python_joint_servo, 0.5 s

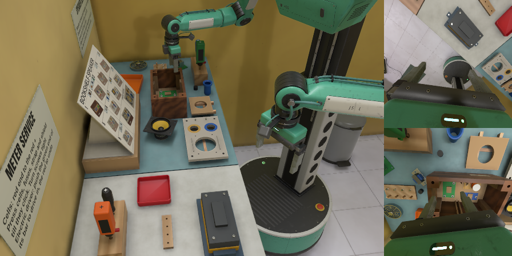R joints -19 29 20 107 33 -96 9, 341 -516 167, 0 0 -100, 30 95 0, 62. L joints 54 52 -64 105 68 -91 48, 550 290 334, 0 0 -100, 0 -100 0, 110. Torso joints 930. Base. Camera 1097 652 963, -45 -61 -65, -80 60 -1
right.servo_j([-0.334, 0.512, 0.350, 1.865, 0.584, -1.668, 0.159])
right.gripper.move(0.062)
left.servo_j([0.934, 0.903, -1.123, 1.833, 1.188, -1.595, 0.838])
left.gripper.move(0.110)
torso.move(0.930)
base.move(0.000, 0.000, 0.000)

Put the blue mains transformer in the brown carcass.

right.servo_j([-0.523, 0.745, 0.329, 1.818, 0.813, -1.454, -0.556])
left.servo_j([0.934, 0.903, -1.123, 1.832, 1.188, -1.595, 0.837])
